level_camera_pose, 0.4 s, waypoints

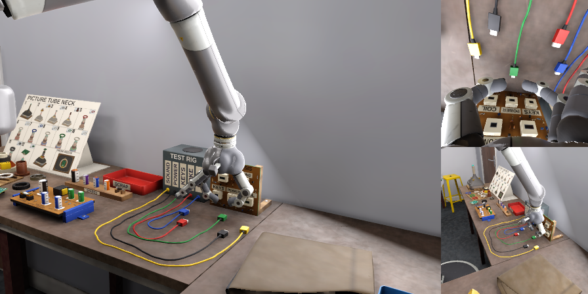R 21 414 1052, 1 99 12, -93 -3 37, 28, tips 0 -27 158, 30 125 157, 0 24 160, -30 124 157. Base. Camera 465, 1 23 97, 100 -3 0
R505604513501599512407497537028t500500500i500500500m500500500r500500500 B500500500

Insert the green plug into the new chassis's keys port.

R504616510500599513408495539028t500501500
